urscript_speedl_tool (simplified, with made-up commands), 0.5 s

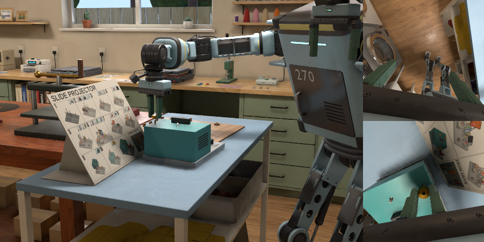R -92 322 1555, 0 100 0, -80 0 60, 23. L 382 84 1166, 0 100 0, -56 0 83, 110. Base. Camera 1282, 0 22 98, 100 0 0

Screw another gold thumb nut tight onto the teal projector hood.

right: speedl(in_tool([-0.001, 0.000, 0.035, 0.01, 0.01, 0.38]), a=5)
right: rq_move(252)
left: speedl(in_tool([0.000, 0.000, 0.000, 0.00, 0.00, 0.00]), a=5)
left: rq_move(0)
set_base([0.000, 0.000, 0.000])
